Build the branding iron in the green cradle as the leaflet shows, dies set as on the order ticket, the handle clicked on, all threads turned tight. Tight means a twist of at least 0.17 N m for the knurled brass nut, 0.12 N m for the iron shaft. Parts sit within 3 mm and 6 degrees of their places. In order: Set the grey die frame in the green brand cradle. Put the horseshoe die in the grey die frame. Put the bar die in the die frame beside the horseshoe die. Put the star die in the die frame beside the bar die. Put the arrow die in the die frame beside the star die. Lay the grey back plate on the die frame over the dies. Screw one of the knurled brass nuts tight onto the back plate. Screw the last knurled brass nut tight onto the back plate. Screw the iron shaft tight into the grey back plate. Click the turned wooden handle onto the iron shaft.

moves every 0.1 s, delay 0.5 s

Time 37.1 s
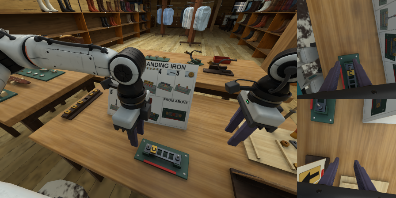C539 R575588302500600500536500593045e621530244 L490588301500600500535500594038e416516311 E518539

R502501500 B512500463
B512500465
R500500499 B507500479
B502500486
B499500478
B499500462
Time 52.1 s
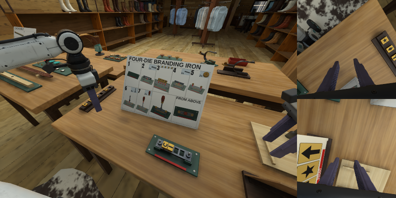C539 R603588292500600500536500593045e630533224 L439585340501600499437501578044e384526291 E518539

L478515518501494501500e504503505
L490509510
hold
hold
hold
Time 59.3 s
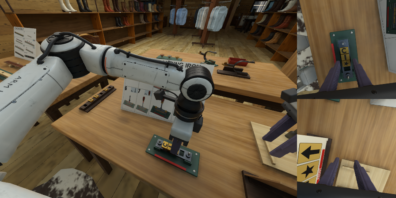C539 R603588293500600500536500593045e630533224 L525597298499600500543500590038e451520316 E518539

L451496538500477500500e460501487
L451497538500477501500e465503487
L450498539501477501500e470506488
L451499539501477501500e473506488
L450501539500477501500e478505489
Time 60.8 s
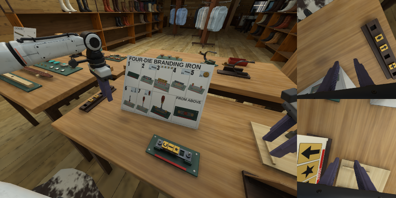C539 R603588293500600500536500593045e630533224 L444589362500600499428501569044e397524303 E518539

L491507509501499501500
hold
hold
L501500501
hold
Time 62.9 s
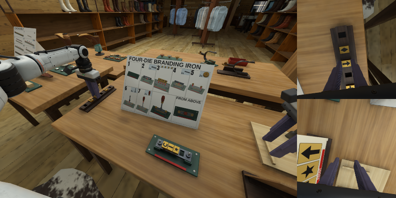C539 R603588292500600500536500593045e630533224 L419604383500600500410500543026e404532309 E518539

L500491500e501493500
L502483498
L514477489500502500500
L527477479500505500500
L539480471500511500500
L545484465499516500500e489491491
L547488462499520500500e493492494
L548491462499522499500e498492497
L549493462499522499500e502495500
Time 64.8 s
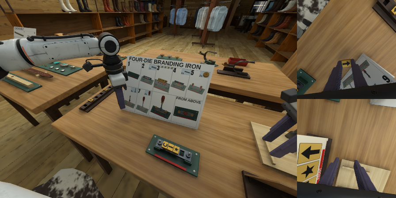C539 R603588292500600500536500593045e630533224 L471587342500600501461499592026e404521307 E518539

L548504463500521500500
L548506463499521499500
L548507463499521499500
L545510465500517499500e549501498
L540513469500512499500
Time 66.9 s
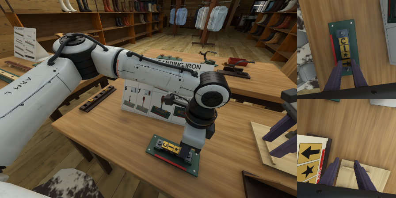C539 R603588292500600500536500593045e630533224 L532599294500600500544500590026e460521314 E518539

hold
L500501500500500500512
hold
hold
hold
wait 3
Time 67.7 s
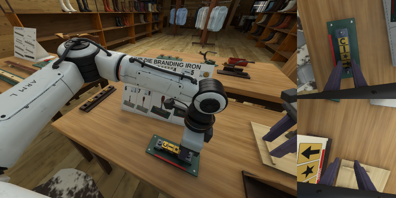C539 R603588292500600500536500593045e630533224 L532602294499600500544500590026e461523314 E518539

hold
E491500
E467500
E436500
E413500
E408500
E427500
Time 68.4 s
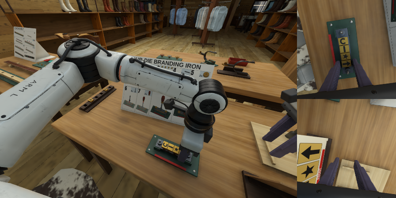C539 R603588293500600500536500593045e630533224 L532602294499600500544500590038e461523314 E518539

hold
hold
hold
hold
hold
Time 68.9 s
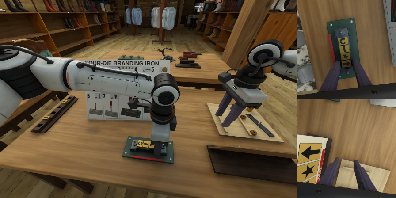C539 R573588325500600500500500600045e623533270 L506602301499600500509500600038e432523294 E497539

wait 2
R500490500 L500489500
R503481501500502500497 L498477500
R520482506500510500500 L488467498e487481492
R539489512500521500500 L476463494e476479488
R550496516500531500500 L462468491e461485483
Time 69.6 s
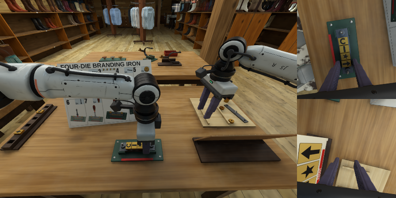C539 R562588332500600500490500599045e618533283 L498602301499600500498500600038e426523287 E491539

R554503517501538500500 L449477488e451491477
R554508517500541499500 L442485486e447497472
R554511517500542499500 L442489486e447501468
R553514517500541499500 L441493486499500500500e449505464
R552517516501540499500 L440496486e452508459
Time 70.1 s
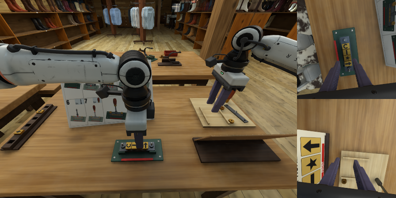C539 R574581336499600500512500599042e619532280 L491588300499600500498500600038e420516284 E491539

R548520515501538499500 L440499486e456511456
R543523513500534499500 L440501486e460515453
R530521510500522499500 L440504486e464517450
R517517506501510499500 L440507486
R507509503 L443511486
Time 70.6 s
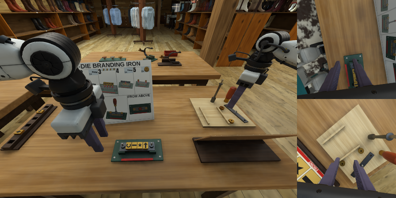C539 R603587344499600499577501563042e624533274 L460581292500600500498500600038e392515268 E491539

L449514488500500501500
R500500501 L462516491
L476515494
L489509498
hold
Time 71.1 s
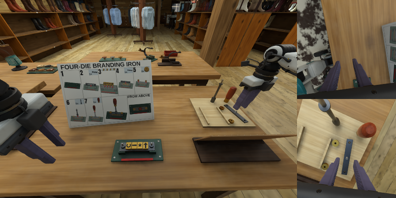C539 R620597349500600500597500525042e624536275 L428582285501600500498500600038e370524241 E491539

hold
hold
hold
R499511500501501501500
R498522501502501502500
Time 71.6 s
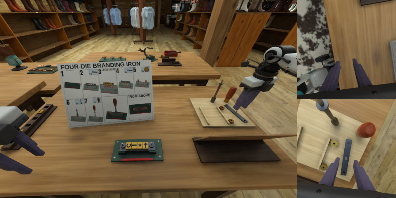C539 R620597350500600500597500525042e624536275 L413589281500600500499500600038e365531225 E491539

R499523501
R499517501501500501471
R499510500
R500505500
hold
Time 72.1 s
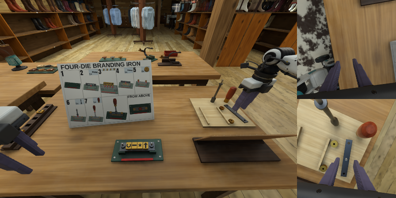C539 R620600350499600501597500524042e625537274 L413589282500600500498500600038e365531225 E491539

hold
hold
hold
hold
R498489499500500500490
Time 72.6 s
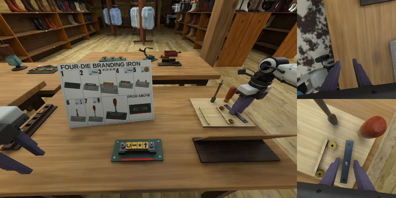C539 R619607350498600502597501524042e625539273 L413589282500600500498500600038e365531225 E491539

R493479497
R475476491500497500500
R456480484500493500500
R446485479499487500500
R442488478499482500500e499494500
R441490477499481500500
R440492477499480500500
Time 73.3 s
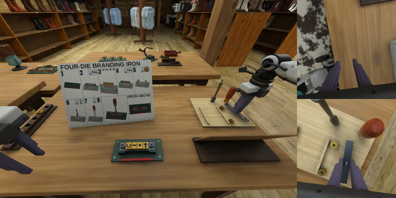C539 R618603349498600502597501524021e625538273 L413589282500600500498500600038e365531225 E491539

R440493477499480501500
R440494477499480501500
R440495477499480500500
R440496477499480500500e480494524
R441496478500480500500e476494526
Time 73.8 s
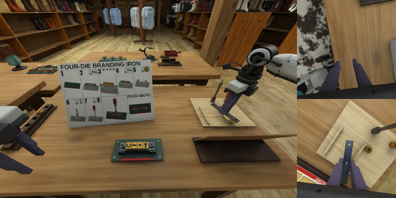C539 R591595339499600502588500548021e626536272 L413589282500600500498500600038e365531225 E491539

R441496478500480500500e471494528
R441497477499480500500e466494529
R441498477499481501500
R441498477500481501500
R441499478500480500500
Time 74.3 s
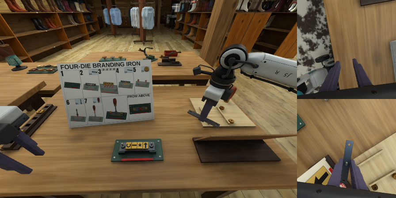C539 R561592328499600501567500574021e618534282 L413589282500600500498500600038e365531225 E491539

R441500478500480500500
R441501478500481500500
R444503478500484501500
R449505480500488501500
R463507486500494501500e464498504
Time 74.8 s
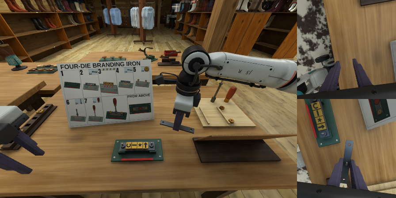C539 R526590315500600500532500595021e599531298 L413588282500600500498500600038e365531225 E491539

R477508492500498501500e478499502 Le500497498
R490504497
R497501499
hold
hold
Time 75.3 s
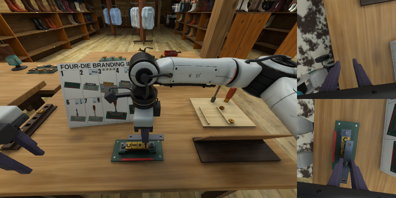C539 R495592303501600500500500600021e570531307 L413589282500600500498500600038e365531225 E491539

R502504501
R503508502500499500500
R502510502
R501510501
R500509500
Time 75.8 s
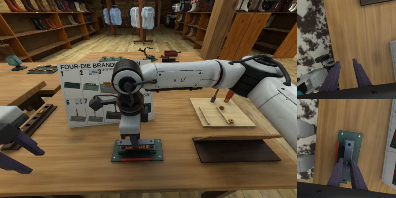C539 R489594301500600500498500600021e564531308 L413589282500600500498500600038e365530225 E491539

R500507500
R500504500
hold
hold
hold
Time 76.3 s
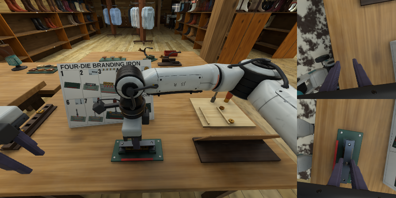C539 R490598302500600500497500600021e565533308 L413589282500600500498500600038e365530225 E491539

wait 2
R500497500
R500492500
R500487500
R500487500
R500491500
hold
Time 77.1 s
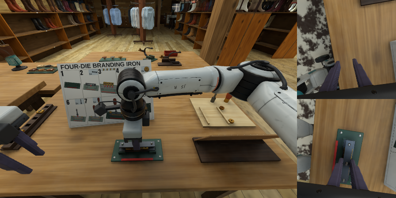C539 R489600302499600500498500600021e565534308 L413589282500600500498500600038e365530225 E491539

hold
hold
R500504500
R500508500
R500510500
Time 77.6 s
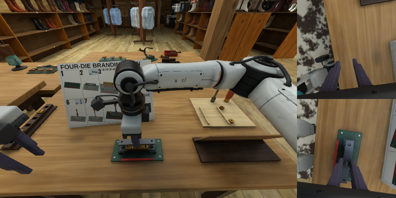C539 R490595301500600500498500600021e564531308 L413589282500600500498500600038e365530225 E491539

R500509500
R500508500
R500506500
R500503500
hold
hold
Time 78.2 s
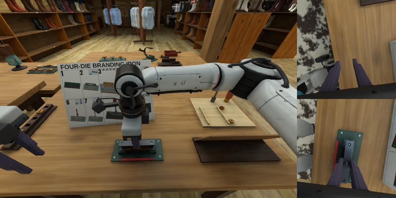C539 R489597301500600500498500600021e564532308 L413589282500600500498500600038e365530225 E491539

hold
hold
hold
R500503500500500499512
hold
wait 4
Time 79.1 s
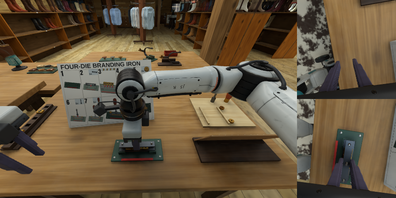C539 R489600302499600500498500600021e564534308 L413589282500600500498500600038e365530225 E491539

hold
hold
R501489500
R505479501500500500507
R522476506
R541479512
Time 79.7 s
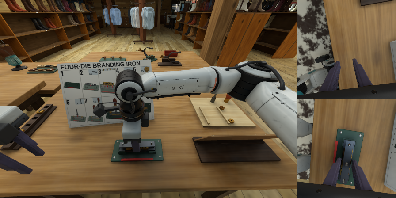C539 R489600302500600500498500600033e564534308 L413589282500600500498500600038e365530225 E491539

R553484516500501500500
R557489516
R558493517
R558495517
R558497517
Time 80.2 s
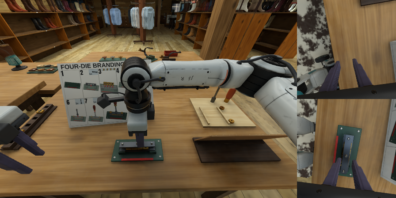C539 R496592303500600500498500600033e568531308 L413589282500600500498500600038e365530225 E491539

R559498517500501499500
R559500517e541503469
R558501517e537503468
R558502517e531504469
R558503517500501499500e527506470
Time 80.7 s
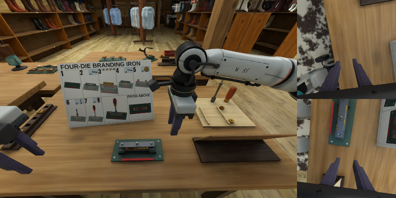C539 R524587311499600500498500600040e597531298 L413589282500600500498500600038e365530225 E491539

R558505517e523505471
R558507517
R558508518
R557510517500501500500
R554513516
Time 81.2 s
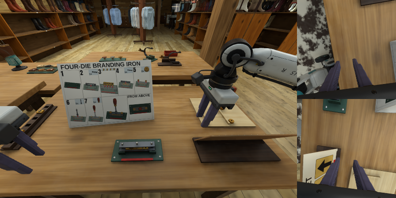C539 R559588321500600500499500600040e619533281 L413589282500600500498500600038e365530225 E491539

R549516514
R537515511
R523513507
R511508503
hold
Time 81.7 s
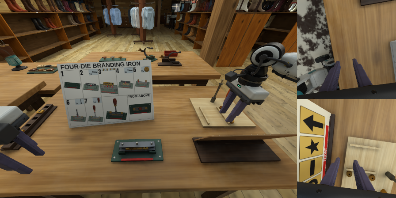C539 R590592330499600500501500600040e629536268 L413589282500600500498500600038e365530225 E491539

hold
hold
hold
R499509502500500499500
R498519502
